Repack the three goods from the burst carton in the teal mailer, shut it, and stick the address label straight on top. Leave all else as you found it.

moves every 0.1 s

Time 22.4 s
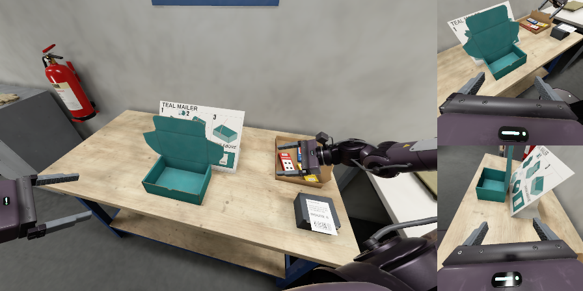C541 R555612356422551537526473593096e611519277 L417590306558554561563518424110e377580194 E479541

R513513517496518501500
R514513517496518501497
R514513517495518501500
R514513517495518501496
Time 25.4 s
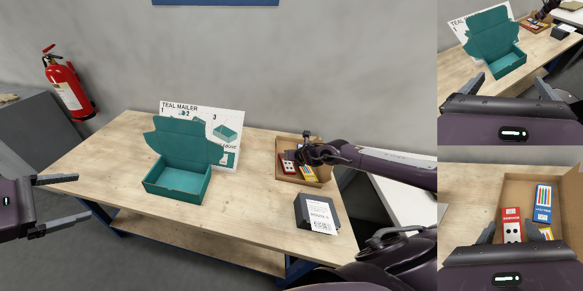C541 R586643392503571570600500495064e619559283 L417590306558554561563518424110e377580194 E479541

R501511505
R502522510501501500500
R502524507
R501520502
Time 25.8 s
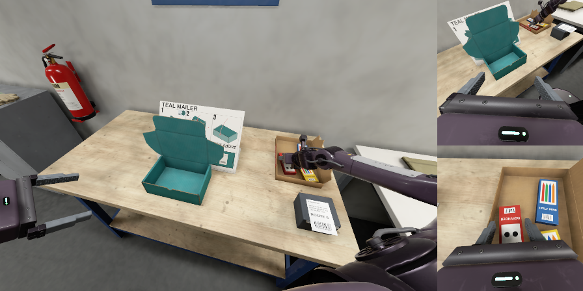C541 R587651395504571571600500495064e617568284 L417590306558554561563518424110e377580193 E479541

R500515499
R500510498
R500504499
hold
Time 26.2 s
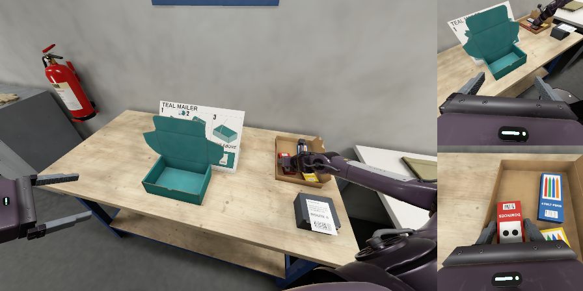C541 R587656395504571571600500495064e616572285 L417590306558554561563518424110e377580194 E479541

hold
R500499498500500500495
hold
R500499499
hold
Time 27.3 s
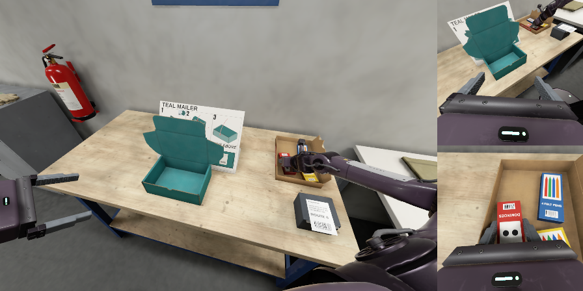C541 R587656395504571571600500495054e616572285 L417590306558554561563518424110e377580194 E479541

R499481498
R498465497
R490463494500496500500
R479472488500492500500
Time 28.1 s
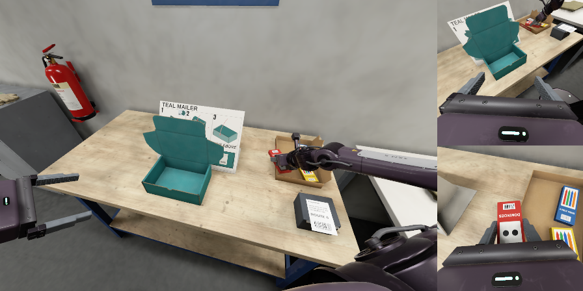C541 R570640385489570570599499516054e619554283 L417590306558554561563518424110e377580194 E479541

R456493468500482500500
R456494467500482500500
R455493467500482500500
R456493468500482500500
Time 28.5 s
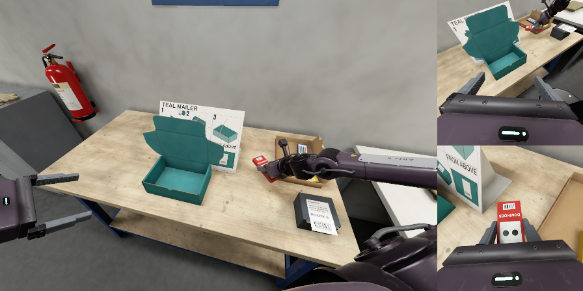C541 R548638370468571563589499545054e619549282 L417590306558554561563518424110e377580194 E479541

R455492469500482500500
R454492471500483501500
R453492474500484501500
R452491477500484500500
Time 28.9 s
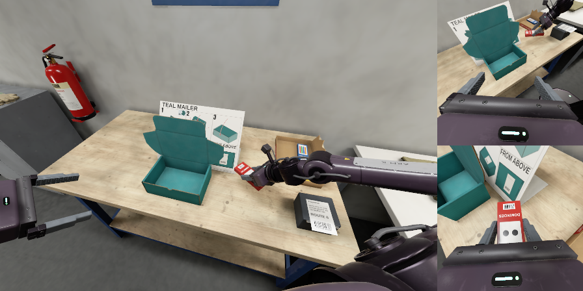C541 R527634357452570553574500567054e619555283 L417590306558554561563518424110e377580194 E479541

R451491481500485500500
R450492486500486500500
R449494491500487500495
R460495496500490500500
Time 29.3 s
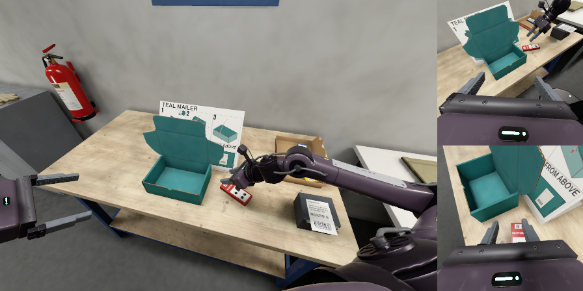C541 R505631351442570541558499582050e612579288 L417590306558554561563518424110e377580194 E479541

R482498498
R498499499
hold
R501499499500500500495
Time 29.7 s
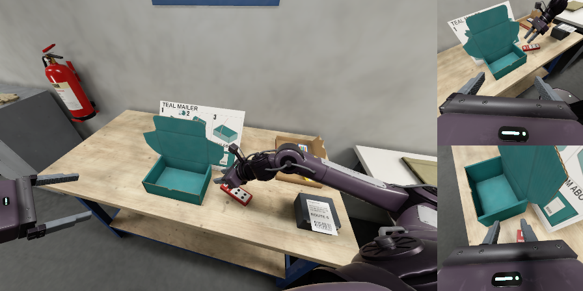C541 R500631351441570539554500584045e609584290 L417590305558554561563518424110e377580194 E479541

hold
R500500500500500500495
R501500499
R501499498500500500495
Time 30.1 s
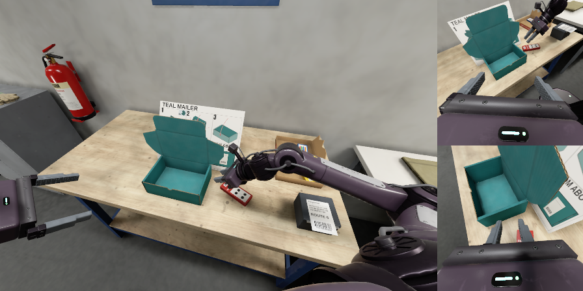C541 R500631351441571539554500584035e609584291 L417590306558554561563518424110e377580194 E479541

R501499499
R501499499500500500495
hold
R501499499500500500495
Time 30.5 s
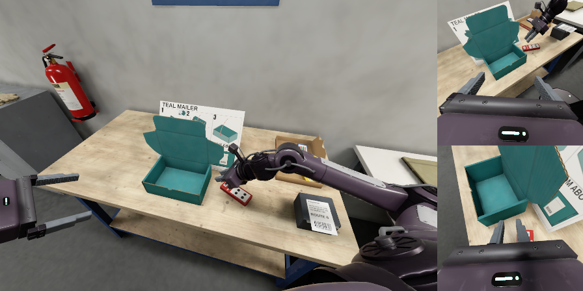C541 R500631351441571539554500584025e609584291 L417590306558554561563518424110e377580194 E479541

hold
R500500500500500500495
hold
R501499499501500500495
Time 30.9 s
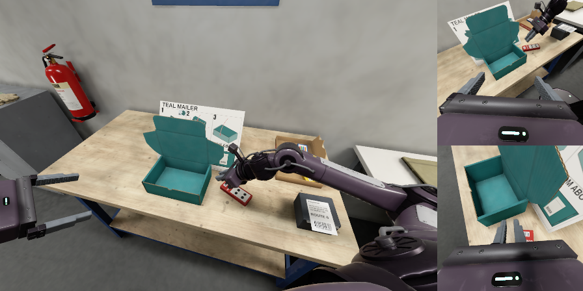C541 R500631351441571538554500584015e608584291 L417590306558554561563518424110e377580194 E479541

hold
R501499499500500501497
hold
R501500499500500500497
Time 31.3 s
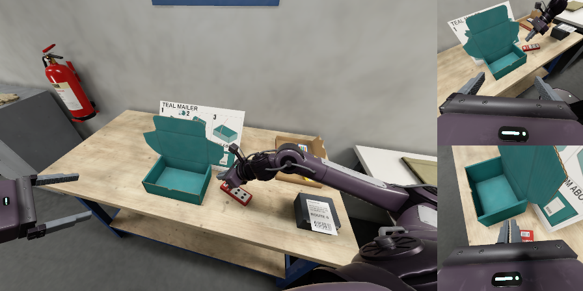C541 R500631351440570539554500584004e609584290 L417590306558554561563518424110e377580194 E479541

R505503499500501500540
R515510499501503501540
R524516500502504503540
R528518499502505504540
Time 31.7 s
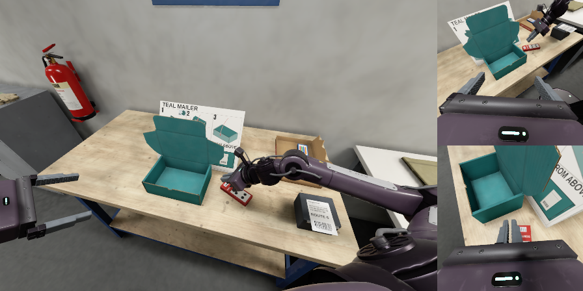C541 R506635351441569542557500582013e614579286 L417590306558554561563518424110e377580194 E479541

R527518500503505503540
R525517500502504503540
R521514500501503502534
R512508500501502501500
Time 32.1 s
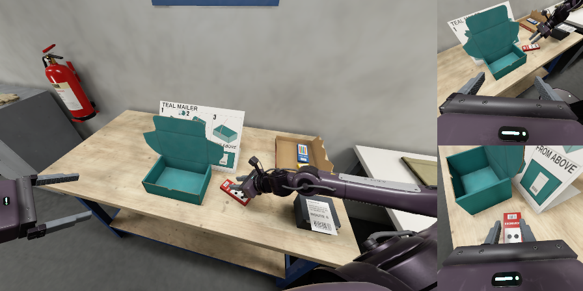C541 R516642352441565547562500578040e618568283 L417590306558554561563518424110e377580194 E479541

R505503499501501501500
hold
hold
hold
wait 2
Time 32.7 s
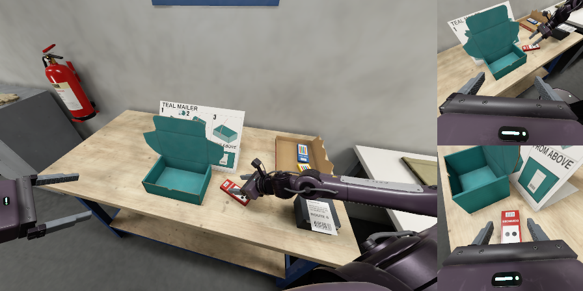C541 R517643352440564548563500578074e619567282 L417590306558554561563518424110e377580194 E479541

R500511499499502499500
R499523499498502497500
R499525498498501498500
R500521498
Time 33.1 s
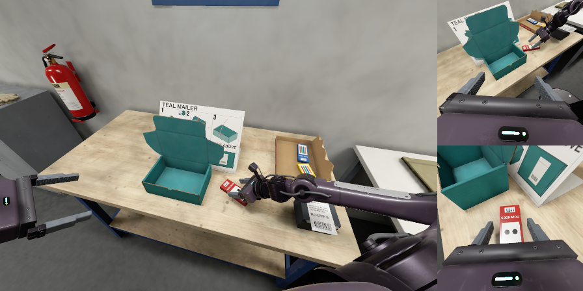C541 R517650352443567548564500576074e617575282 L417590306558554561563518424110e377580194 E479541

R501516499
R501511499
hold
R501501499
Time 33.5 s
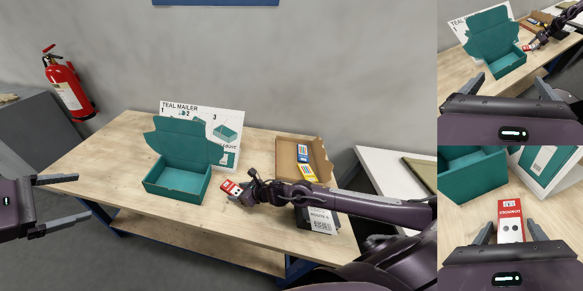C541 R517657351443567548565500576074e616579281 L417590306558554561563518424110e377580194 E479541

hold
R500499499500500500495
R500499499
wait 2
R501499499500500500495
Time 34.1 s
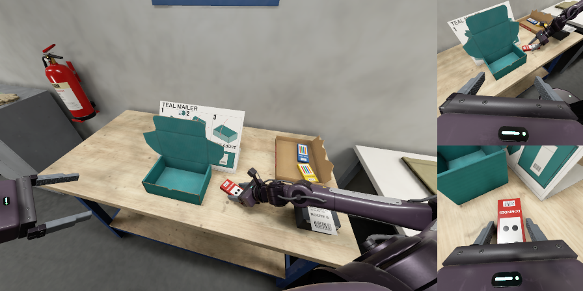C541 R517657351443567548565500576069e616579281 L417590306558554561563518424110e377580194 E479541

R501499499500500500495
R500500499501500500495
R500500500501500500495
R501499499500500500495
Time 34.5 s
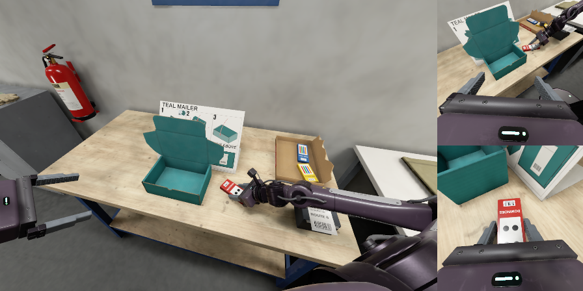C541 R517657351443567548565500576059e616579281 L417590306558554561563518424110e377580194 E479541

R501499499500500500495
R500499499500500500495
hold
hold
R500500499500500500495
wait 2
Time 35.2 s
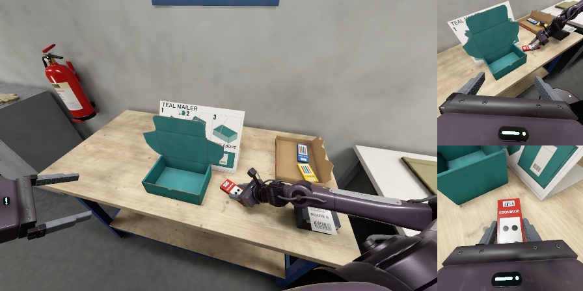C541 R517657351443567548565500576054e616579281 L417590306558554561563518424110e377580194 E479541

R501483499
R500467499
R496460498
R490460496500499500500
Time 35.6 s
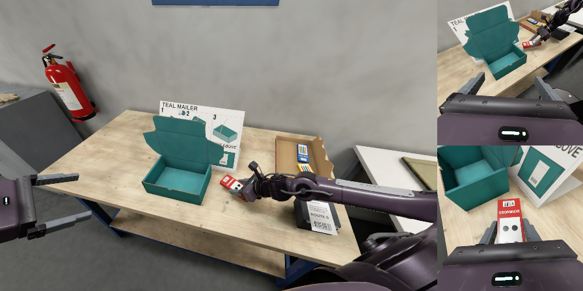C541 R517648351443567548565500576054e618571282 L417590306558554561563518424110e377580194 E479541

R479462496500496500500
R469466498500493500500
R461475503500489500500
R456485508500486501500
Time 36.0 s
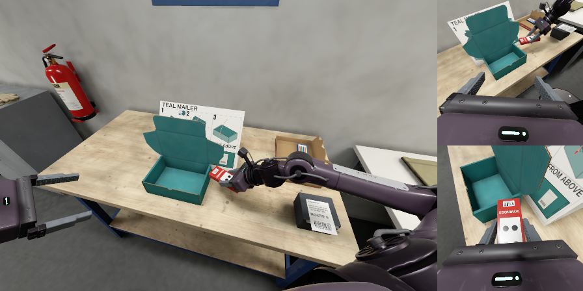C541 R506632350440567543558500581054e613579287 L417590306558554561563518424110e377580194 E479541

R453493510500486501500
R453497509500487500500
R453499509501488500500
R453501509501490500500
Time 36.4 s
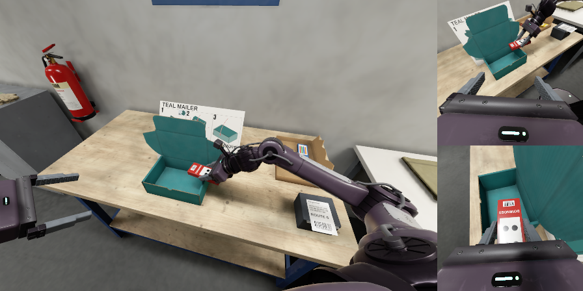C541 R482630355431567528538500592054e595594299 L417590305558554561563518424110e377580194 E479541

R454502510500492500500
R456502511500493500500
R459502512500494500500
R464502512500496501500
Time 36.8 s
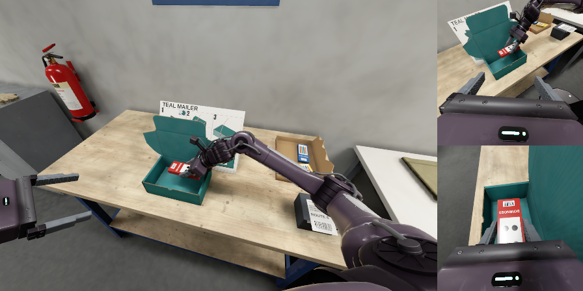C541 R462632361429567520527500596054e575598309 L417590305558554561563518424110e377580193 E479541

R477501509501498501500
R491500504501499500500
hold
hold
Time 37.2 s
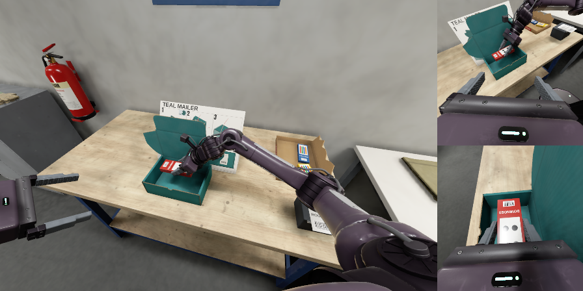C541 R456632363428567518525500597054e569598312 L417590305558554561563518424110e378580193 E479541

hold
R501499500
R500502500
R497513500
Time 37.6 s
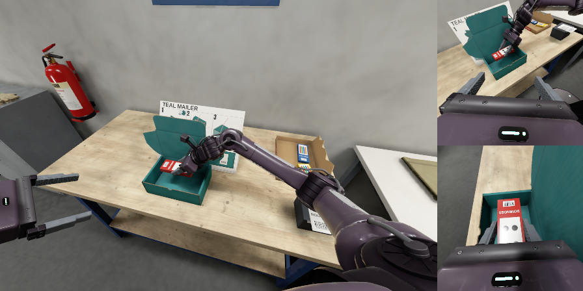C541 R455633364428567519525500597054e568598312 L417590305558554561563518424110e377580193 E479541

R494526500
R493531501500500501500
R493531501
R494529501
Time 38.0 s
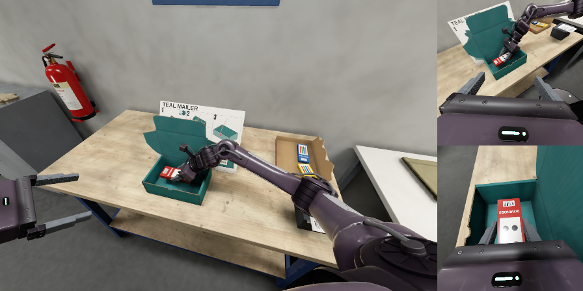C541 R452646364428567518525500597054e565601310 L417590305558554561563518424110e377580193 E479541

R495526501
R497520500
R500513499500500500516
R502505499
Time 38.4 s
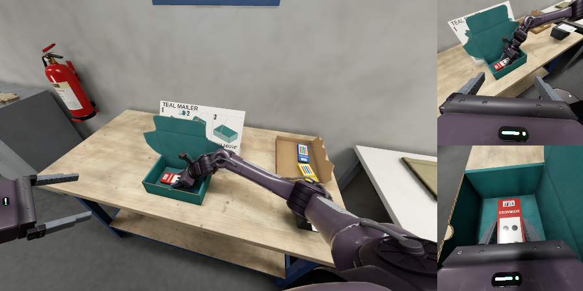C541 R450656365428567518524500597054e562604309 L417590305558554561563518424110e378580193 E479541

hold
hold
hold
hold
hold
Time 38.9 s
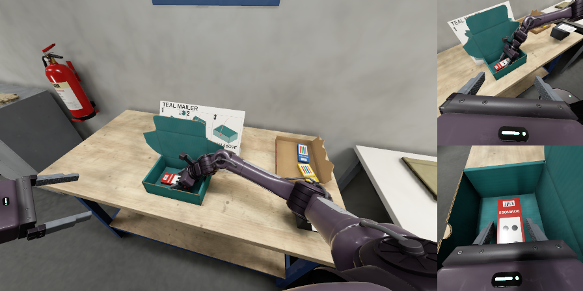C541 R450656365428567518525500597070e562604309 L417590305558554561563518424110e377580194 E479541

hold
hold
hold
R502499500
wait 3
R514483496e512499498
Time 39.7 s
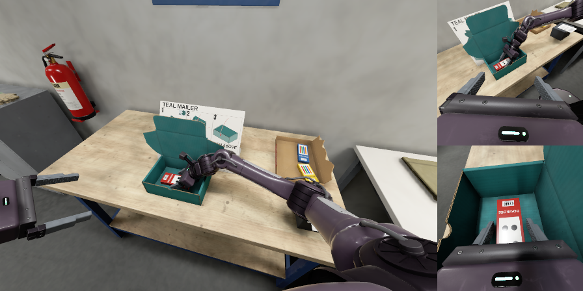C541 R451655364428567518524500597070e562604309 L417590305558554561563518424110e378580193 E479541

R528466492e527495497
R534459491
R533461490
R535467489499503500500
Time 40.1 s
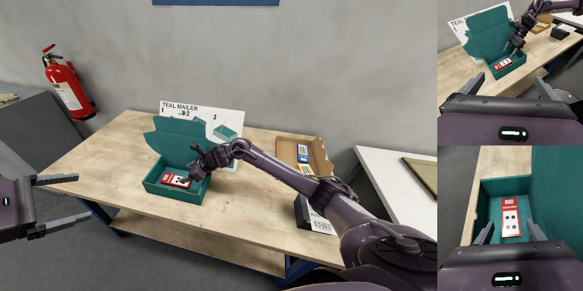C541 R465638361428567519526500597070e576600307 L417590305558554561563518424110e377580194 E479541

R539475486499507500500
R544483484499511500500
R549490484499514499500
R552495488499516499500
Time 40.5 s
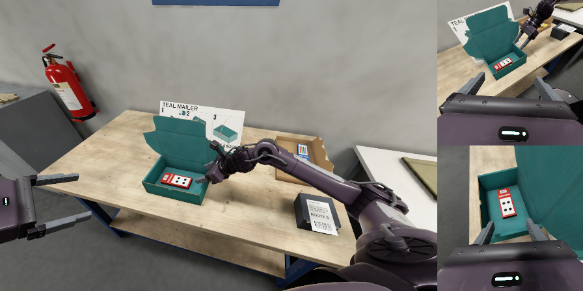C541 R485631355433568531543501590070e595595299 L417590305558554561563518424110e377580194 E479541

R553498493498516500497
R553500500498515500500
R553502507499515499500
R553504512499516499497
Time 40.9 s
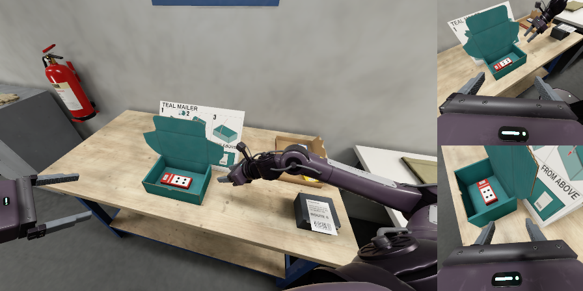C541 R508632356443569545564503577067e612580288 L417590306558554561563518424110e377580194 E479541

R552505516499515499500
R551506519499515499500
R550506521499515499500
R550506524499515499500
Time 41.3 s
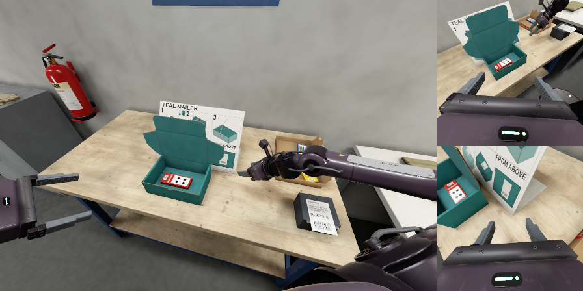C541 R531635365456571555580503560067e619561284 L417590306558554561563518424110e377580194 E479541

R549506525499515500500
R549506525499515500500
R548505525499515499500
R548505525498515499500
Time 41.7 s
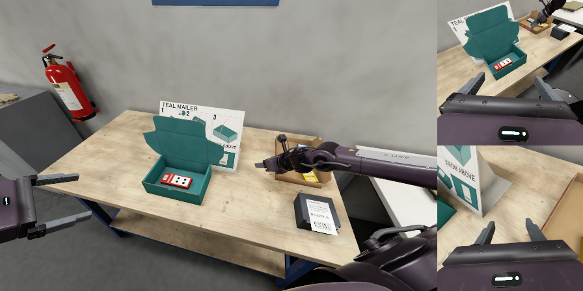C541 R552637377470572562591504540067e619553283 L417590306558554561563518424110e377580194 E479541

R548504525498515499500
R548504526499516499500
R548503525499516499497
R548503525499516499500
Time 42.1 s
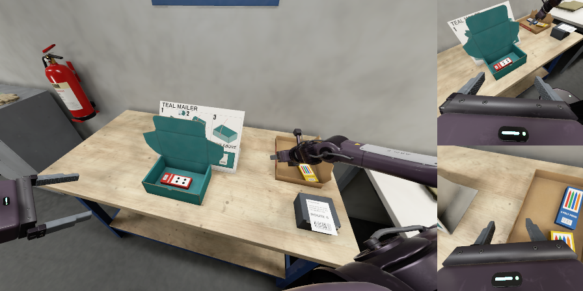C541 R571639387484574565598504520067e619556283 L417590306558554561563518424110e377580194 E479541

R548503525499516499500
R548503525499516498500
R548502525499517498500
R548503525499517499500
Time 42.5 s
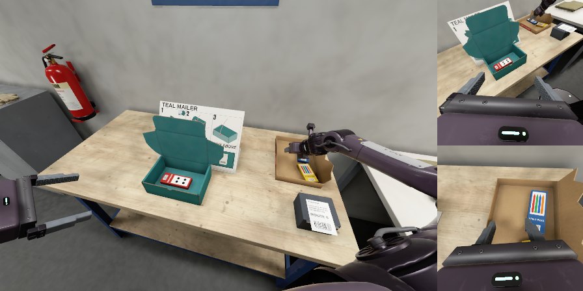C541 R595641401504575566600502492064e617567285 L417590306558554561563518424110e377580194 E479541

R546503525499516499500
R543504524499515499500
R538504521499514499500
R525502513499509499500
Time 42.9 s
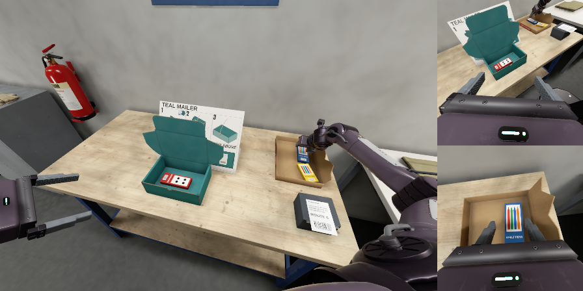C541 R613644411518577561596501470064e610579292 L417590305558555561563518424110e377580193 E479541

R511499506500504499500
hold
hold
R501498498
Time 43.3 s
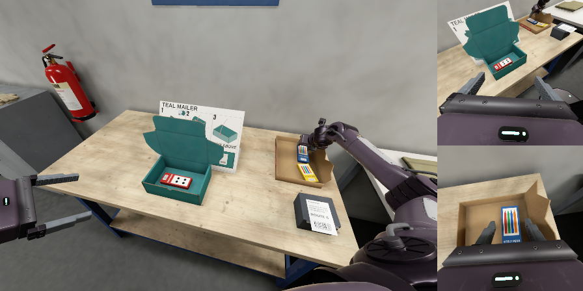C541 R615644412520577561595500469064e608580294 L417590305558554561563518424110e377580194 E479541

hold
R500500499
R498509499
R498519499
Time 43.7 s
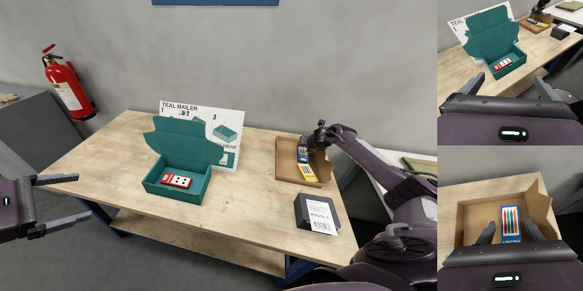C541 R615647412520577561595500469064e608581294 L417590305558554561563518424110e377580194 E479541

R499522498
R499519499
R499514498
R499510498
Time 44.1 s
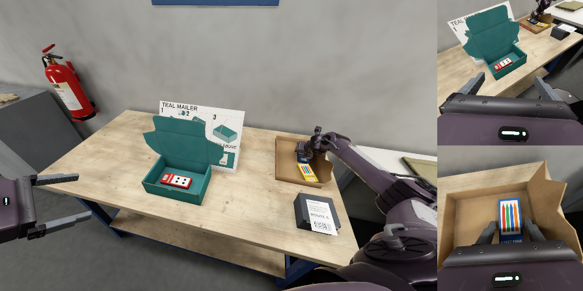C541 R615655412520577561595500469064e605584294 L417590305558554561563518424110e377580193 E479541

hold
hold
hold
R500499499500500500495
hold
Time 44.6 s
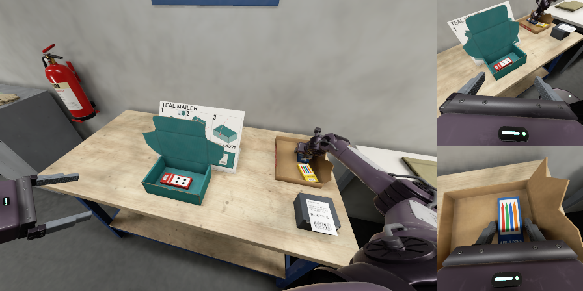C541 R615656412520577561595500469064e605585295 L417590305558554561563518424110e377580194 E479541

hold
hold
R499498498500500500495
hold
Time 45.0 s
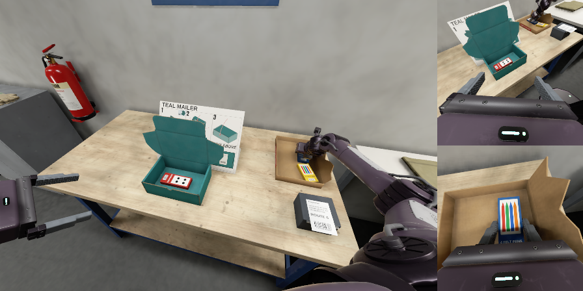C541 R615656412520577561595500469054e605585295 L417590305558554561563518424110e377580194 E479541

R500499499500500500495
R500499499
R499499499500500500495
hold
hold
R500499498
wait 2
R500499499500500500505
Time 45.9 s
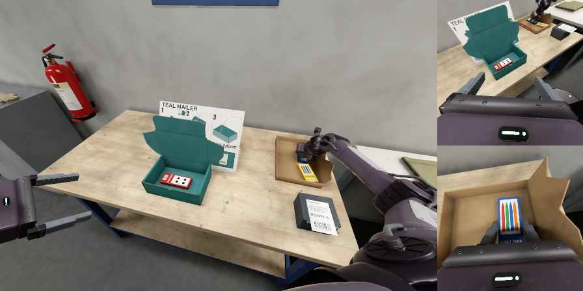C541 R615656412520577561595500469051e605585295 L417590305558554561563518424110e377580194 E479541

R500496499
R499481498
R497465497501499500500
R488464492501496500500
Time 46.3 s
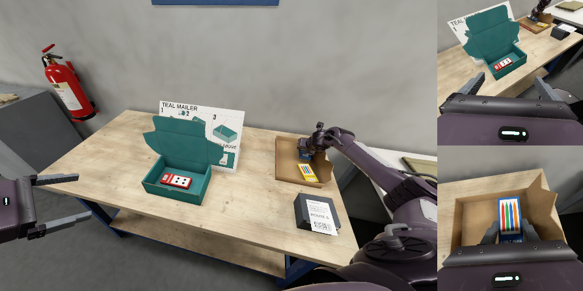C541 R614648411519577561595500469051e607581293 L417590305558555561563518424110e377580193 E479541

R477473486500492500500
R465482480500487500500
R456490475500483500500e515482484
R452494471500482500500
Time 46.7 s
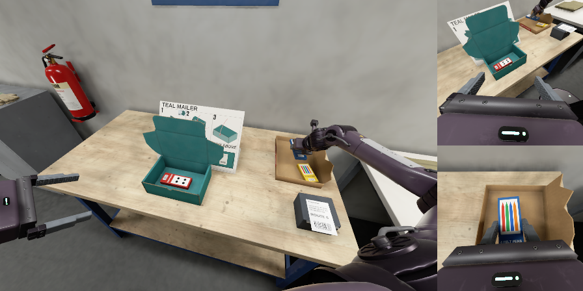C541 R597640402506576564600500491051e615573287 L417590305558554561563518424110e377580194 E479541

R452495469500482500500
R453495467500482500500
R454495466500482501500
R454496466500482501500
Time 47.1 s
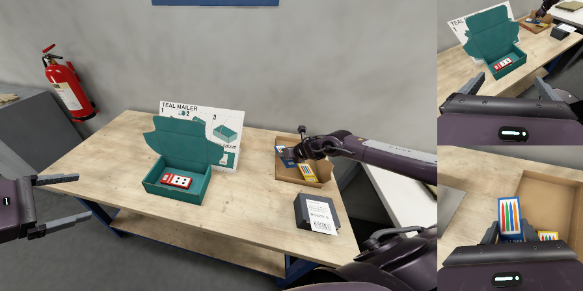C541 R576638388488576563598500518051e619557283 L417590306558554561563518424110e377580194 E479541

R454496466500482500500
R455495466500482500500
R455495465500481500500
R454495466500481500500
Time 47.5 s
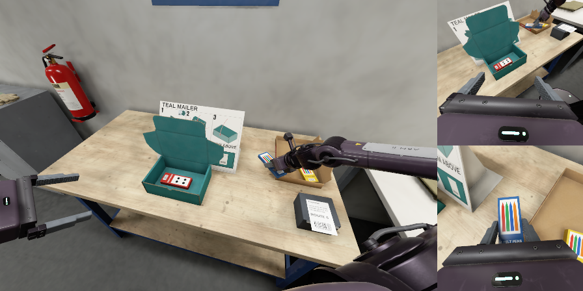C541 R556637373471577557589499545051e619546283 L417590306558554561563518424110e377580194 E479541

R454495467500482501500
R453494469500482501500
R452494470500482500500
R452494472500482500500
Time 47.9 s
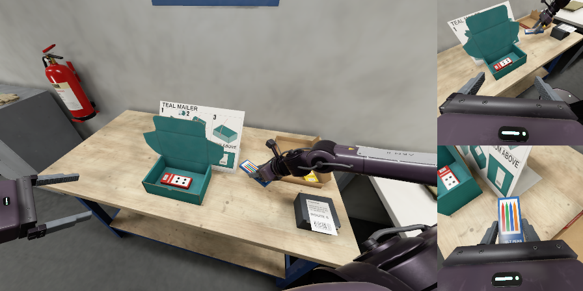C541 R537635361458577549576500565051e619549283 L417590306558554561563518424110e377580194 E479541

R451493475500482500500
R450493479500483500500
R449493482500483500500
R447492487500484500500
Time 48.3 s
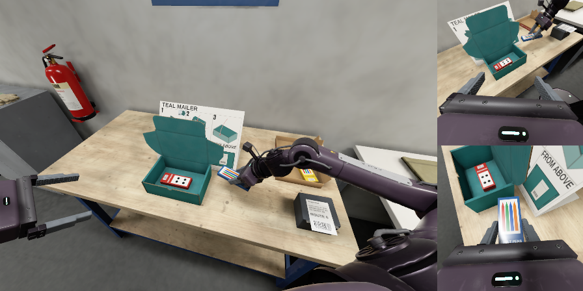C541 R512632351446576535553500585051e614576286 L417590306558554561563518424110e377580194 E479541

R445493492500485500500
R446494498500486500500
R447495502500487500500
R447496507500490500500
